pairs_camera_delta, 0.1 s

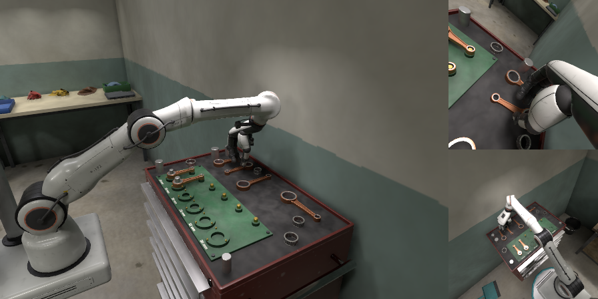R 64 45 1147, 1 92 39, -52 -33 79, 28, tips 21 42 176, 34 91 178, 9 91 178, -14 57 94, -31 56 84. Base. Camera 562, -1 -91 -41

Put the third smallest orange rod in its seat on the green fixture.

position x=+0 y=+7 z=+3 rotation rx=-0.1 ry=+0.1 rz=-0.2 grip=-1 thumb thumb_x=+0 thumb_y=+0 thumb_z=+0 index index_x=+0 index_y=+0 index_z=+0 middle middle_x=+0 middle_y=+0 middle_z=+0 ring ring_x=+0 ring_y=+0 ring_z=-1 little little_x=+0 little_y=+0 little_z=-1 | base forward=+0 left=+0 turn_left=+0.0
